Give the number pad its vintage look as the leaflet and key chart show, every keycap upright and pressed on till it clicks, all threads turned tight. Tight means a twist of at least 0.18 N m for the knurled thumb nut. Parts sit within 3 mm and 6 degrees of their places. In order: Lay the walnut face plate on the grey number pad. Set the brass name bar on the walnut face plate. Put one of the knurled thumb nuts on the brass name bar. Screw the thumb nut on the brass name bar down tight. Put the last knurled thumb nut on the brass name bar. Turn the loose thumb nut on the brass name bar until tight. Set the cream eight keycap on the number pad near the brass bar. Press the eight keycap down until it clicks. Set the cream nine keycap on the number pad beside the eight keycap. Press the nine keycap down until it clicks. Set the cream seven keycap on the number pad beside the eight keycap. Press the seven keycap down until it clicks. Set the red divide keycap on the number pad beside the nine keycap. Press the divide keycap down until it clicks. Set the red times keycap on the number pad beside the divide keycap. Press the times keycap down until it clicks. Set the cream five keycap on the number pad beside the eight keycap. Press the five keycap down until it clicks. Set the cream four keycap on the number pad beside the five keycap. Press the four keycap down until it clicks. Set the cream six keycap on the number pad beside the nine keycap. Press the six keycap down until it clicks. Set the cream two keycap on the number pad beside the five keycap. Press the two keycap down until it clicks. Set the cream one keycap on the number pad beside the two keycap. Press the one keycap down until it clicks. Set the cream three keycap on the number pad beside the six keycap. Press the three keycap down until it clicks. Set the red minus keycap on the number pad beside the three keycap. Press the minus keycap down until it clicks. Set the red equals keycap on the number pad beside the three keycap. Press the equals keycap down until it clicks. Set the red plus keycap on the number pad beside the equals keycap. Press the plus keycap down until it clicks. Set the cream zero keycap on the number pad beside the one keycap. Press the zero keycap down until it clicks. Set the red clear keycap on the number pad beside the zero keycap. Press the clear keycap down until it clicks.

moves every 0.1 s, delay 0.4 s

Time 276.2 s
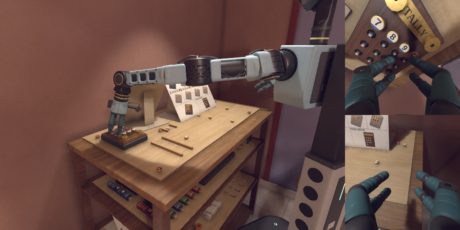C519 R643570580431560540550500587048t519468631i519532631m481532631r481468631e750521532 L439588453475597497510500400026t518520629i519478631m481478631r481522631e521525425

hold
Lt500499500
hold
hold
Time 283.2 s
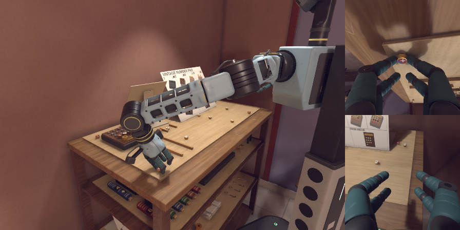C519 R642570580431561540550500587048t519468631i519532631m481532631r481468631e750522532 L492599401534589530434500575016t519515632i519483632m481489631r481514631e546524388

Lt500499500i500504499m500503499r500497499
Lt500494498i500511496m500510495r500490495
Lt500489496i500518493m500517490r500484491
Lt500487495i500519492m500519489r500482490
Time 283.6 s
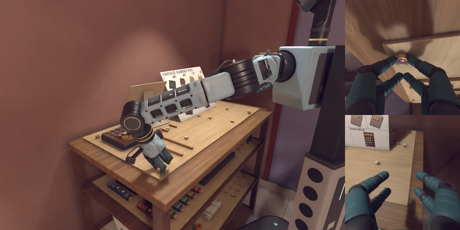C519 R642570580431561540550500587048t519468631i519532631m481532631r481468631e750522532 L492599401534589530434500575017t519516631i519482631m481495631r481509631e546524388

L501499500r500482490
L501497500
L501493500
L499484502499497500500
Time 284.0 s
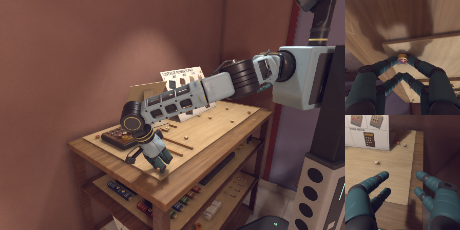C519 R642570580431561540550500587048t519468631i519532631m481532631r481468631e750522532 L492599401534589530434500575014t519515630i519485630m481496631r481507631e546524388

L495475505496492501500
L484468515490478501500e505487497
L474466526485464502500
L465471535482451503500
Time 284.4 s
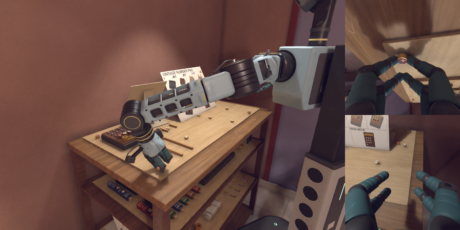C519 R642570580431561540550500587048t519468631i519532631m481532631r481468631e750522532 L492598401534589530434500575013t519514630i519485630m481496631r481507631e546524387

L460479540482445505500
L457487542484441506500
L456492543487439507500e485492514
L455495543491439509500
